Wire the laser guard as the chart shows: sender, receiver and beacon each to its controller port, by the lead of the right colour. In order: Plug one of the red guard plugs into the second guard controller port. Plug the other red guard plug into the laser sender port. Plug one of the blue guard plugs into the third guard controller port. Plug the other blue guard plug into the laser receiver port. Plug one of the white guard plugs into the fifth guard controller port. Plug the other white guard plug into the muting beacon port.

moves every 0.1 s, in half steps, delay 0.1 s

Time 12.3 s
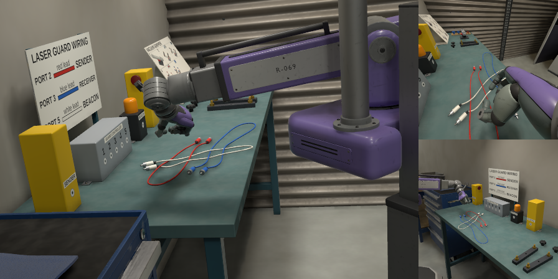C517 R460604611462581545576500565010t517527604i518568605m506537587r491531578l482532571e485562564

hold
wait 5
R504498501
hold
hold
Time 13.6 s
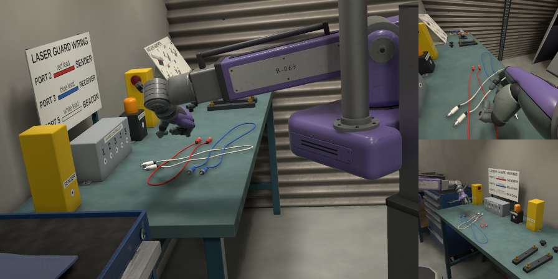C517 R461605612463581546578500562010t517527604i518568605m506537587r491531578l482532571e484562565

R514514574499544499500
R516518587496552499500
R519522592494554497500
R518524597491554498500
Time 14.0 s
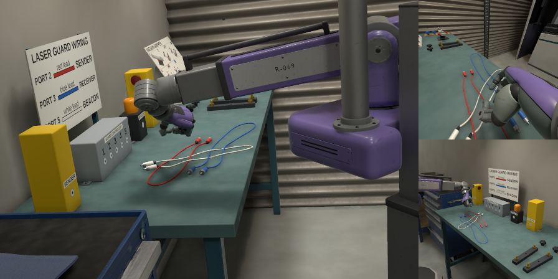C517 R464608625477582553592500539010t517527604i518568605m506537587r491531578l482532571e475565579

R519526598490554496500
R519530598486552498500
R519534598483550498500
R518536594482548502500
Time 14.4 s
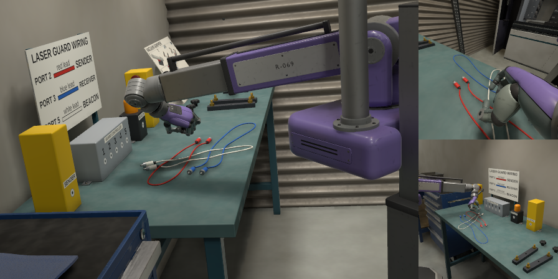C517 R468613645498586551600500504010t517527604i518568605m506537587r491531578l482532571e464568604

R519538587485544502500
R518538570489534503500
R516534552493522502500
R510522531497512500500
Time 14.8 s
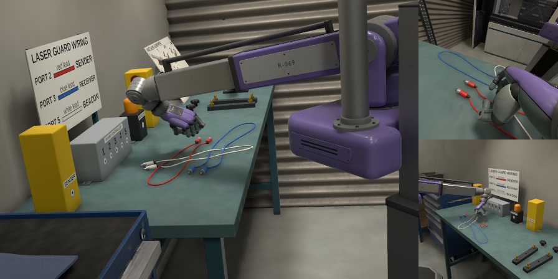C517 R471622661511591540597500474010t517527604i518568605m506537587r491531578l482532571e459573631

R507514517500506500500
hold
hold
hold
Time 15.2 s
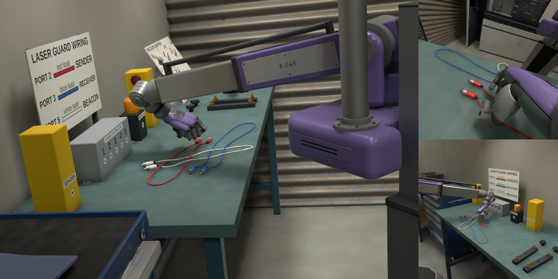C517 R472625665513591539595500468010t517527604i518568605m506537587r491531578l482532571e459576637

R503498500
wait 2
R506504511499502501500t500501500i500499500
R511510526499504501500t500504499i500496499m500499499r500500498l501500499
R516520542499504501500t500501500i500499500m500499500r500500499l500501500
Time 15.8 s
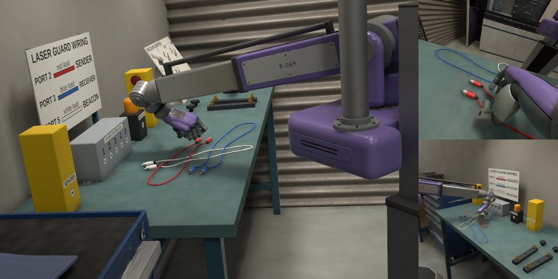C517 R473626666513591538595500468010t517527604i518568605m506537587r491531578l482532571e459576638

R517526547499504501500t500502499i500498499
R515528540499504501500t500500501i500500501m500501501
R510526528499502501500l501500501
R506522514
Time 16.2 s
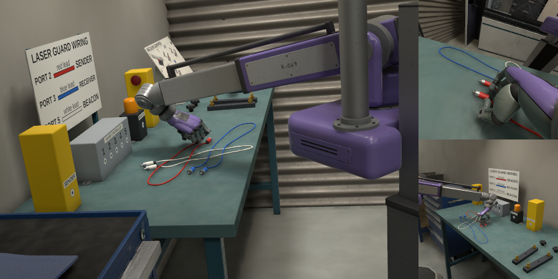C517 R475631674514592537594500465006t517530603i518566605m506536587r491531578l481532570e461581647

R504514504
R504506501i500500499
Rt500502500i500498500
Rt500505500i500495500
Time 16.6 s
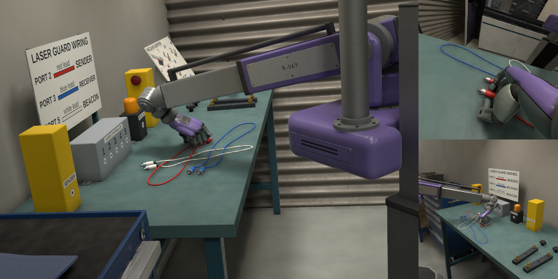C517 R476634676514592537594500465007t517529604i518566605m506537587r491531578l482532570e461583649

hold
Ri501495499
Rt500502500i501495499
Rt500499500i500499500
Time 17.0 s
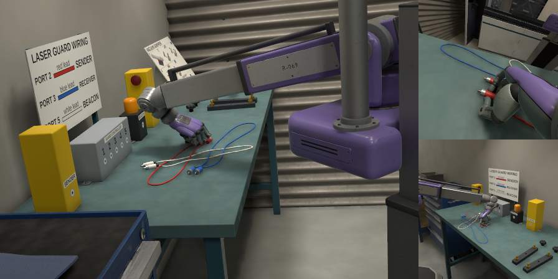C517 R476634676513592537594500465000t518534604i518561604m507537587r491531578l482532571e461583649

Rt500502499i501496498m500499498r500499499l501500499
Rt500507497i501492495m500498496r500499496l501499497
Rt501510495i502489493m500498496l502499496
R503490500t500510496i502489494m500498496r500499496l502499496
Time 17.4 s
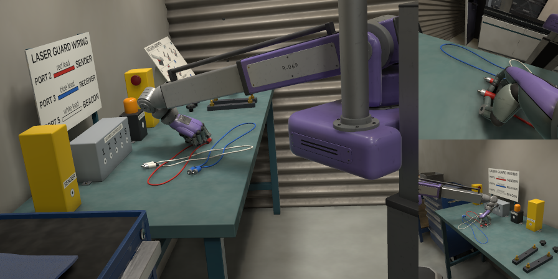C517 R476634676513592537594500465000t518535603i519559604m507536585r492531577l482532569e461583649

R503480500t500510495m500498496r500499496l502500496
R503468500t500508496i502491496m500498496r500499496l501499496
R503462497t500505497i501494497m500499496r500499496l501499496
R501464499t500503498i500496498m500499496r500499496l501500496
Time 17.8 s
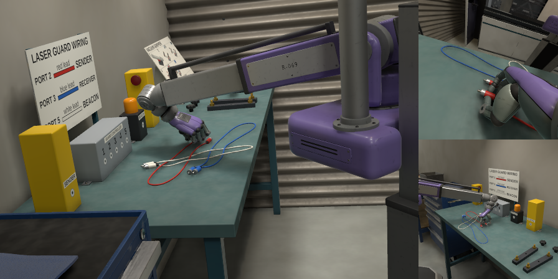C517 R476631676513592537594500465000t518535604i519557603m507533580r492530572l483531564e461581649

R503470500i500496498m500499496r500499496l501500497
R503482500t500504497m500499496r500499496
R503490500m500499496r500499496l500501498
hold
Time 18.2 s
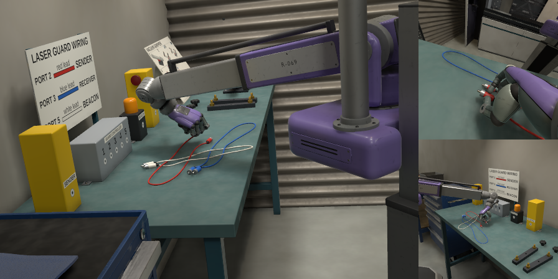C517 R476626676513592537594500465000t518536605i519557603m507532575r492528568l484530559e462576649

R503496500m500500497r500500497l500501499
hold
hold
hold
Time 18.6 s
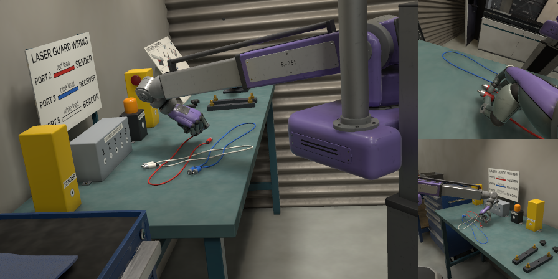C517 R476625676513592537594500465000t518536605i519557603m507532572r492528566l483531557e461576649

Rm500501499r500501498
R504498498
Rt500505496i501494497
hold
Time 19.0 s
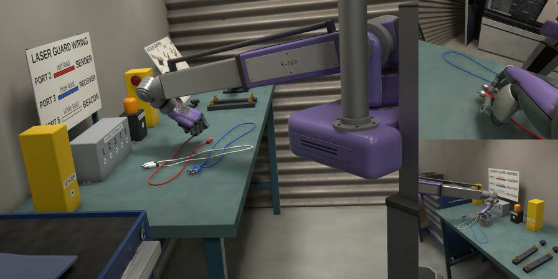C517 R476625676513592537594500465000t518536605i519557603m507533571r492529565l483531557e461576649

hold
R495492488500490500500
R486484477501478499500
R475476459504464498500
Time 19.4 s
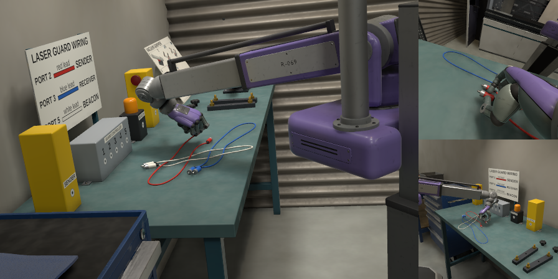C517 R475625675512592537595500469000t518536605i519557604m507533570r492529565l483531557e461576648

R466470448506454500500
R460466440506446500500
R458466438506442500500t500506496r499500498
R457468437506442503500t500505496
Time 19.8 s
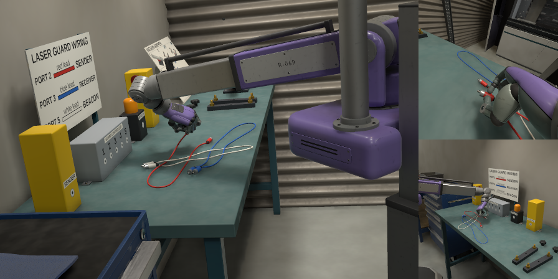C517 R467619665500591542600500500000t518536605i519557604m507533570r492529565l483531557e461572630

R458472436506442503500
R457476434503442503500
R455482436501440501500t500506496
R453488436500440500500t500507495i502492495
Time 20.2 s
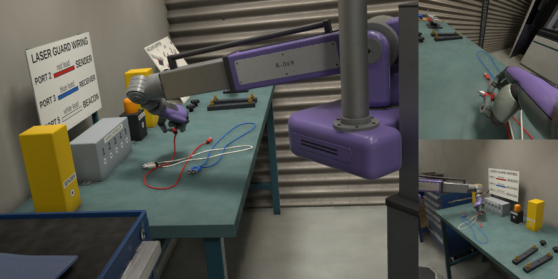C517 R458614652482590541592500539000t518536605i519557604m507533570r492529564l483531557e464568609

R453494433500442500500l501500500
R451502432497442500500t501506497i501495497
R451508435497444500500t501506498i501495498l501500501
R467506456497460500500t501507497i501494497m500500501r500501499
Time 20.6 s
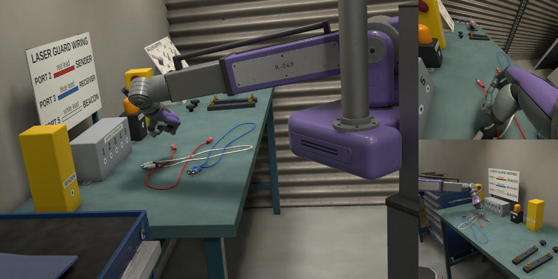C517 R447614639469590530569500572000t518541602i521551601m507533570r492529564l483531556e469566594

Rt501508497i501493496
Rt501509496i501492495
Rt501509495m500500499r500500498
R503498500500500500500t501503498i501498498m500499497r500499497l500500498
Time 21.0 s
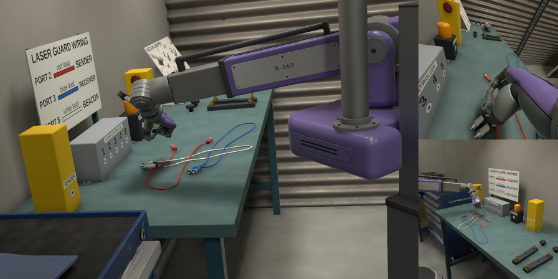C517 R444615635465590526560500580000t517542603i520551602m507533571r492529564l483531557e471567589

R504498501500502500500t501500499i501500499m500499498r500499498
R509500508503510503500t500495502i499506501m500500504r499500503l500500502
R515504516504522504500t500490502i498513503m500502513r499501507l500500507
R524510524507534507500t498486501i497516503m500502511r499502513l500500511
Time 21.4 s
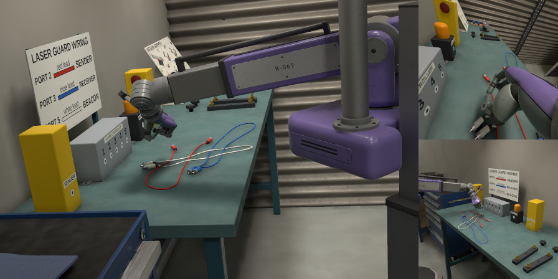C517 R445615636466590528563500578000t517539604i520555602m507532572r492528565l483531557e471567589

R530514532507544507500t500489501i498512502m499503509
R535518539507550507500m499503507
R536524541504554504500t501498499r500501503l500502506
R536528541503554503500t500500499r500501502
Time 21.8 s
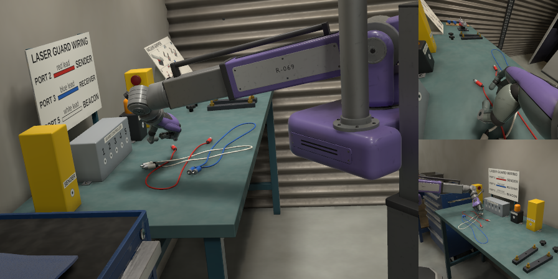C517 R451618643472587542583500556011t517526605i518569605m506536585r491530576l482531566e467571594

R532528539500550500500l500501502
R526526534499542499500l500500501
R521520527499532499500l500500501
R515512516499520499500
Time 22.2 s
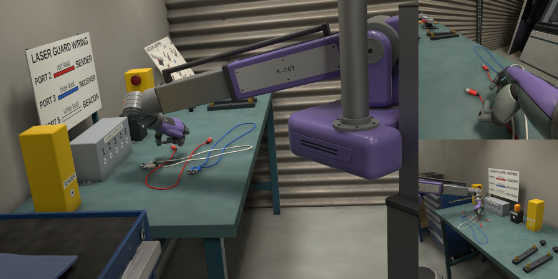C517 R457624650486586548596500527011t517527604i518569605m506536586r491531578l482532570e461576604

R510506509500512500500
hold
hold
hold
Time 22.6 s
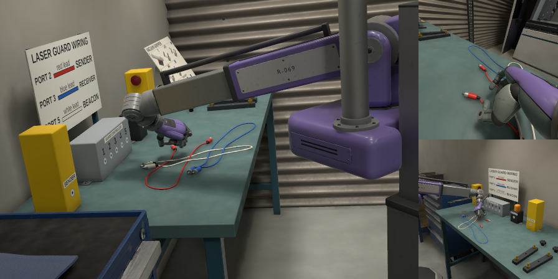C517 R458625652490586549598500520011t517527604i518569605m506536586r491531578l482532570e459578608

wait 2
R501504511500496500500
R499512526500492500500
R498520538499488499500
R497526543499486499500
R498528536500490500500
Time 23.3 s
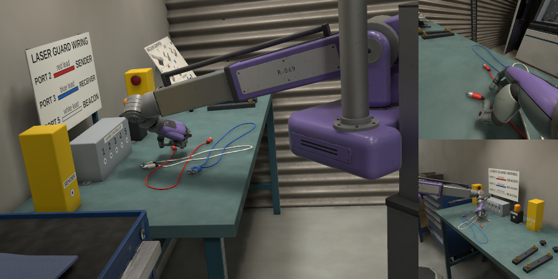C517 R458628656488587548597500524011t517527604i518569605m506536586r491531578l482532570e459580611

R497528524501494501500
R499522513501496501500
R500514506
hold
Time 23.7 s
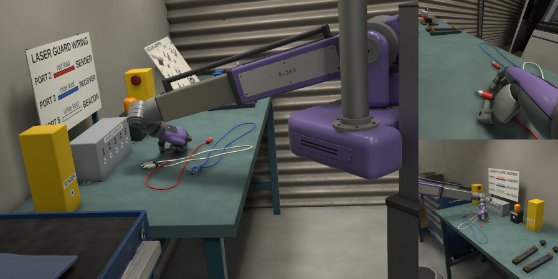C517 R456633662486587548596500529011t517527604i518569605m506536586r491531578l482532570e460585615

Rt500501500
R503502500t500504499i500497499m500499499r500500498l500500499
Rt501508497i501492497m500498496r500499496l501499497
Rt501510496i501490496l502499496
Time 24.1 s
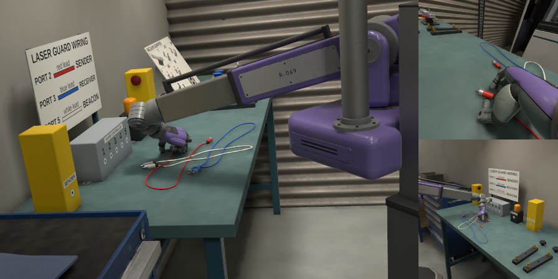C517 R457634662485587548595500530010t517528604i518569604m506536586r491531578l482532570e460586615

R500500500t501509497i501492497m501498496r500499496l502500496
R500494500t501507498i501494498m501498496r500499496l502500496
R503484500t500505500i501496500m500499496r500499496l501499496
R503472500t499502500i500498501m500499496r500499496l501499496
